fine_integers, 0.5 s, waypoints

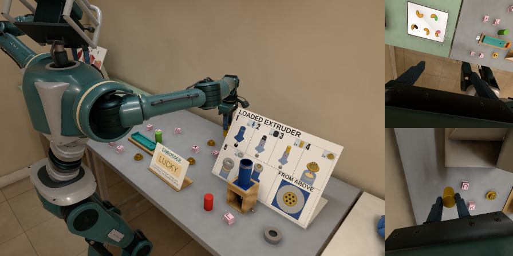R 613 -226 941, 1 -1 -100, -97 -25 0, 30. L 252 382 1181, 0 0 -100, 0 -100 0, 110. Base. Camera -285 -893 1546, 62 62 -49, 71 -70 1
61272,-22649,94064,24814,-19205,165,2988,25239,38215,118077,-31410,-21,-23,11000,0,0,0

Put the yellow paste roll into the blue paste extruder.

55620,-24084,105064,24689,-19501,25,2770,25190,38144,118127,-31399,-19,-42,11000,13,42,0
